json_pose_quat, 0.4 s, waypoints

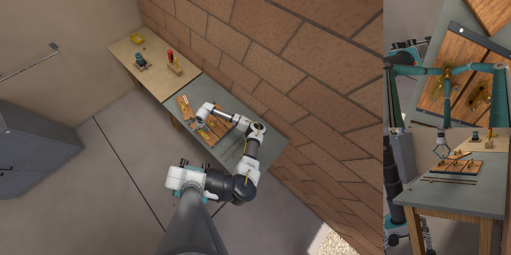R 443 24 30, 0 0 -100, 75 -66 0, 21, tips 0 -17 167, 15 8 167, -15 9 168. Base. Camera 34 6 1124, 35 8 -93, 21 -98 0
{"arm": {"position": [0.443, 0.024, 0.030], "rotation": [0.000, -0.910, -0.414, 0.001], "gripper": 0.021, "thumb": [0.000, -0.017, 0.167], "index": [0.015, 0.008, 0.167], "middle": [-0.015, 0.009, 0.168]}, "base": [0.000, 0.000, 0.000]}

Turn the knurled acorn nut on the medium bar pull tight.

{"arm": {"position": [0.442, 0.024, 0.030], "rotation": [0.002, -0.518, -0.855, 0.004]}}
